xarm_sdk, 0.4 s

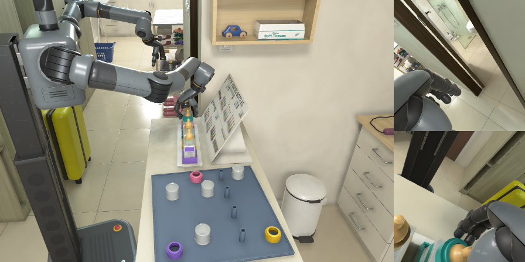R 553 8 977, 12 -7 -99, -87 48 -14, 56, tips 17 10 124, 27 83 125, 6 83 124, -13 41 67. L 518 424 1118, 0 0 -100, -64 -77 0, 96, tips 17 13 122, 29 -106 123, 6 -107 125, -18 -107 121. Camera 168 -1184 1627, 29 81 -51, 94 -34 0
right.set_servo_cartesian([552.8, 7.6, 977.0, -172.0, 0.1, -118.9])
right.set_gripper_position(497)
right.move_thumb(16.5, 10.1, 123.7)
right.move_index(26.8, 82.7, 124.6)
right.move_middle(5.6, 82.7, 124.4)
right.move_ring(-13.1, 40.5, 67.0)
left.set_servo_cartesian([518.1, 424.1, 1118.3, -179.9, -0.2, -40.0])
left.set_gripper_position(850)
left.move_thumb(16.9, 12.6, 122.0)
left.move_index(29.1, -106.0, 123.5)
left.move_middle(5.6, -106.9, 124.6)
left.move_ring(-18.0, -107.0, 121.0)

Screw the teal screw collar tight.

right.set_servo_cartesian([551.6, 8.5, 973.9, -171.9, 0.1, -119.0])
right.set_gripper_position(367)
right.move_thumb(16.5, 17.4, 123.7)
right.move_index(26.5, 74.2, 124.6)
right.move_middle(5.6, 74.1, 124.5)
right.move_ring(-13.2, 40.5, 66.7)
left.set_servo_cartesian([518.0, 424.3, 1118.4, -179.9, -0.2, -40.0])
